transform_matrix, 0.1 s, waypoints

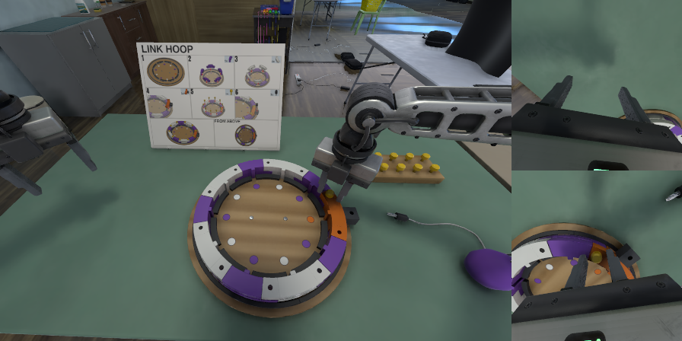R 392 -163 58, -1 -1 -100, -55 -83 1, 34. L 361 391 130, 0 0 -100, 69 -72 0, 83. Base. Head 2 47. Camera 120 2 417, 68 2 -73, 3 -100 0
right matrix: 0.833 -0.553 -0.005 0.392 -0.553 -0.833 -0.005 -0.163 -0.002 0.007 -1.000 0.058; gripper: 0.034
left matrix: 0.722 0.692 -0.001 0.361 0.692 -0.722 -0.003 0.391 -0.003 0.001 -1.000 0.130; gripper: 0.083
base: 0.000 0.000 0.000
head: 0.030 0.821

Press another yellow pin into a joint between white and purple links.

right matrix: 0.828 -0.560 -0.001 0.394 -0.560 -0.828 -0.001 -0.166 -0.001 0.002 -1.000 0.061
head: 0.028 0.821
